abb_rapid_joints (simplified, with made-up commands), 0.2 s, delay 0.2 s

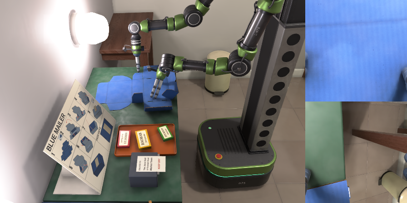R joints 3 30 57 20 -88 87, 641 -258 40, 0 -34 -94, 0 -94 34, 126, tips 0 -74 146, 12 74 147, -12 74 146. L joints -18 6 84 38 -69 83, 547 15 18, 35 -4 -94, -17 -99 -2, 126, tips 0 75 145, 12 -74 147, -12 -77 145. Torso joints 651. Base. Camera 591 1269 953, -1 -77 -64, -100 6 -5
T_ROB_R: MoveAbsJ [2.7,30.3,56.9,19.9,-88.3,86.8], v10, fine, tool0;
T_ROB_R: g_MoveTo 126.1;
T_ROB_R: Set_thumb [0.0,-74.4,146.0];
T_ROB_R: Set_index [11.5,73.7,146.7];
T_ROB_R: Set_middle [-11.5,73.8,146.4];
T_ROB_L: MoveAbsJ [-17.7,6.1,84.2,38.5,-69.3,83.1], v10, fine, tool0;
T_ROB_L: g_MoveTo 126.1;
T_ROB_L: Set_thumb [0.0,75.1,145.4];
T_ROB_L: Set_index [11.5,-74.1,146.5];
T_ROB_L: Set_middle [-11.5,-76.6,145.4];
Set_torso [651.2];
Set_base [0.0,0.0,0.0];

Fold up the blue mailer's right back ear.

T_ROB_R: MoveAbsJ [1.5,30.2,58.7,19.8,-89.5,88.5], v40, fine, tool0;
T_ROB_R: Set_thumb [0.0,-75.9,145.2];
T_ROB_R: Set_index [11.5,73.6,146.8];
T_ROB_R: Set_middle [-11.5,73.9,146.4];
T_ROB_L: MoveAbsJ [-17.7,6.2,82.2,38.5,-68.5,82.4], v50, fine, tool0;
T_ROB_L: g_MoveTo 118.3;
T_ROB_L: Set_thumb [0.0,75.1,145.2];
T_ROB_L: Set_middle [-11.5,-66.4,149.4];
Set_torso [650.1];
